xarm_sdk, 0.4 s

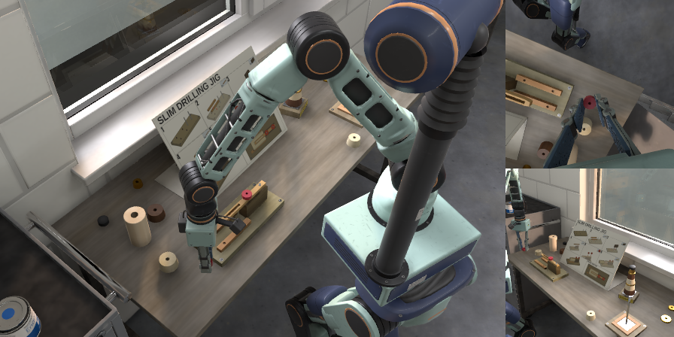R 201 419 100, 1 0 -100, -85 52 0, 26. Base. Camera -426 661 1135, 59 -35 -73, -51 -86 0
arm.set_servo_cartesian([200.6, 419.0, 99.7, -179.8, 0.4, -121.6])
arm.set_gripper_position(158)
base.move(0.0, 0.0, 0.0)

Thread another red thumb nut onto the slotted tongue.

arm.set_servo_cartesian([237.3, 361.3, 126.0, -179.7, -0.4, -79.2])
arm.set_gripper_position(99)
